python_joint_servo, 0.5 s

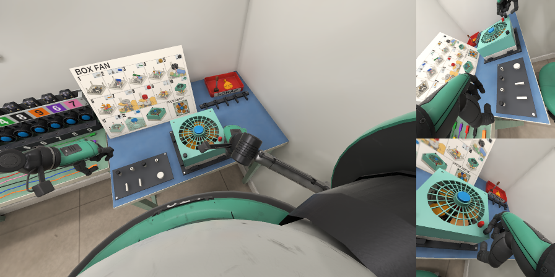R joints -12 37 -33 132 -12 -79 63, 324 -161 904, 4 0 -100, 97 -24 4, 11, tips 17 27 107, 18 63 103, 7 43 74, -10 40 66, -21 39 60. L joints 88 83 -124 114 102 -24 -42, 357 275 918, 0 -1 -100, -57 82 -1, 15, tips 17 -26 106, 17 -69 108, 7 -43 75, -10 -40 66, -21 -39 60. Torso joints 392. Base. Head -15 59. Camera 69 -18 1434, 49 -13 -86, -26 -97 0
right.servo_j([-0.216, 0.651, -0.578, 2.311, -0.212, -1.373, 1.093])
right.gripper.move(0.011)
right.move_thumb(0.017, 0.027, 0.107)
right.move_index(0.018, 0.063, 0.103)
right.move_middle(0.007, 0.043, 0.074)
right.move_ring(-0.010, 0.040, 0.066)
right.move_little(-0.021, 0.039, 0.060)
left.servo_j([1.533, 1.443, -2.157, 1.983, 1.787, -0.422, -0.734])
left.gripper.move(0.015)
left.move_thumb(0.017, -0.026, 0.106)
left.move_index(0.017, -0.069, 0.108)
left.move_middle(0.007, -0.043, 0.075)
left.move_ring(-0.010, -0.040, 0.066)
left.move_little(-0.021, -0.039, 0.060)
torso.move(0.392)
base.move(0.000, 0.000, 0.000)
head.move(-0.261, 1.024)

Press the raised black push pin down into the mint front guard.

right.servo_j([-0.212, 0.645, -0.585, 2.279, -0.195, -1.369, 1.086])
right.gripper.move(0.016)
right.move_index(0.016, 0.073, 0.114)
right.move_little(-0.021, 0.039, 0.059)
left.servo_j([1.535, 1.437, -2.155, 1.979, 1.791, -0.425, -0.733])
left.gripper.move(0.016)
left.move_thumb(0.017, -0.025, 0.106)
left.move_middle(0.007, -0.044, 0.074)
left.move_ring(-0.010, -0.041, 0.066)
